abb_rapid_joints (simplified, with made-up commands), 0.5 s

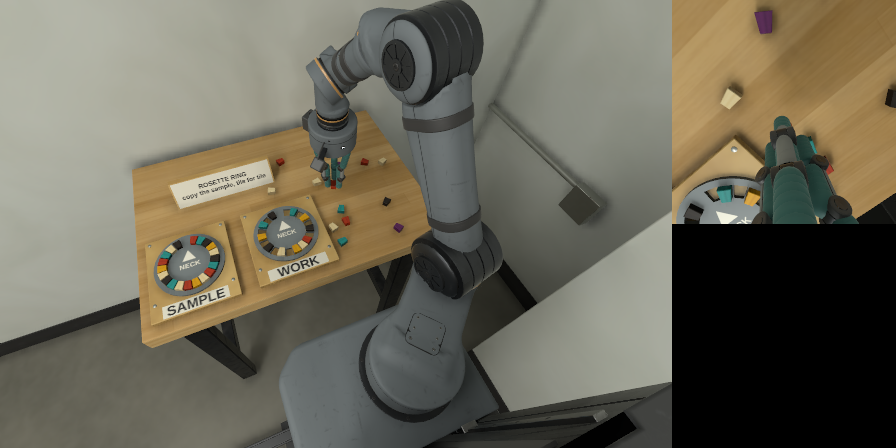R joints 49 -61 23 108 -18 53 -1, 521 -55 67, 7 -3 -100, 3 -100 4, 17. Torso joints 679. Base. Head -22 56. Camera 6 143 682, 52 -21 -83, -37 -93 0
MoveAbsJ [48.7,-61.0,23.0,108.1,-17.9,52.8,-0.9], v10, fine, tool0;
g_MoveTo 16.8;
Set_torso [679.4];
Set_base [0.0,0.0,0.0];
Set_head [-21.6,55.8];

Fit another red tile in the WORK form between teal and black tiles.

MoveAbsJ [39.1,-68.7,22.2,111.0,-21.4,48.7,13.8], v300, fine, tool0;
g_MoveTo 11.2;
Set_head [-21.5,55.7];
